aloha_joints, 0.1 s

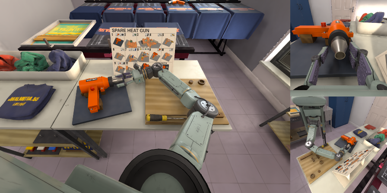R joints 25 72 -87 78 -29 71 -88, 664 354 55, -54 82 -18, 83 55 1, 56. Torso joints 607. Base. Head 20 50. Camera 228 26 532, 60 22 -77, 34 -94 0
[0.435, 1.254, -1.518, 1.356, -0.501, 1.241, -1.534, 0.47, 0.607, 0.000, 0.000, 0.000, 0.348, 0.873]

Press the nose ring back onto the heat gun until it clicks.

[0.436, 1.254, -1.518, 1.356, -0.501, 1.241, -1.534, 0.40, 0.607, 0.000, 0.000, 0.000, 0.349, 0.873]
